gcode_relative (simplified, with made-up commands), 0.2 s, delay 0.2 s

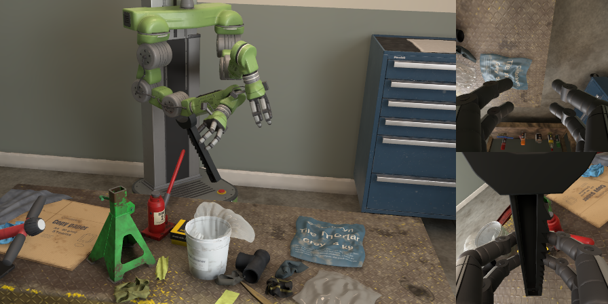R 540 -277 309, 26 -80 -53, -93 -6 -36, 26, tips 18 -22 145, 18 20 145, -18 21 146, -18 -22 146. L 650 -68 399, 24 25 -94, -71 70 0, 51, tips 18 34 147, 18 -34 147, -18 -34 147, -18 34 147. Camera 1984 -1276 1008, -73 57 -38, 61 79 2

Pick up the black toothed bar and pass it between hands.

T1 G91 G1 X11.6 Y25.2 Z-19.6 A-5.9 B5.3 C6.6 S10.5
T2 G91 G1 X-26.1 Y-41.1 Z3.0 A0.3 B0.0 C-4.4 S51.9
